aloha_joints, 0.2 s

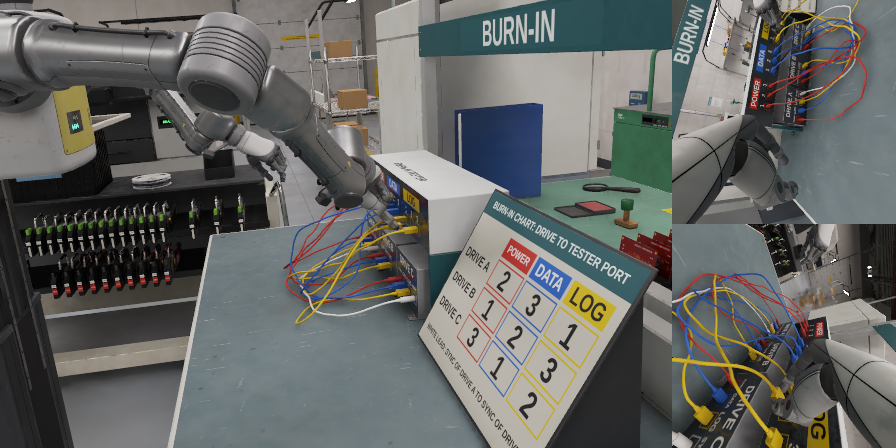R joints 77 46 -108 84 -19 0 61, 722 -71 184, 59 1 -81, 0 100 1, 3, tips 16 37 135, 17 65 136, 7 49 68, -11 46 60. L joints 26 91 -70 130 -7 -45 52, 510 417 206, 35 46 -82, -80 60 0, 14, tips 15 -29 134, 17 -72 135, 7 -47 80, -11 -43 71. Torso joints 906. Base. Camera 458 -1206 523, 12 95 -28, 99 -15 -7
[0.450, 1.580, -1.228, 2.276, -0.123, -0.785, 0.916, 0.14, 0.015, -0.029, 0.134, 0.017, -0.072, 0.135, 0.007, -0.047, 0.080, -0.011, -0.043, 0.071, 1.341, 0.809, -1.888, 1.472, -0.334, -0.007, 1.063, 0.03, 0.016, 0.037, 0.135, 0.017, 0.065, 0.136, 0.007, 0.049, 0.068, -0.011, 0.046, 0.060, 0.906, 0.000, 0.000, 0.000]

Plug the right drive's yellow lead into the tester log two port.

[0.450, 1.580, -1.228, 2.276, -0.123, -0.785, 0.916, 0.14, 0.015, -0.029, 0.134, 0.017, -0.072, 0.135, 0.006, -0.047, 0.080, -0.011, -0.043, 0.070, 1.341, 0.810, -1.888, 1.473, -0.334, -0.009, 1.063, 0.00, 0.017, 0.050, 0.130, 0.019, 0.052, 0.132, 0.007, 0.049, 0.067, -0.011, 0.046, 0.061, 0.906, 0.000, 0.000, 0.000]
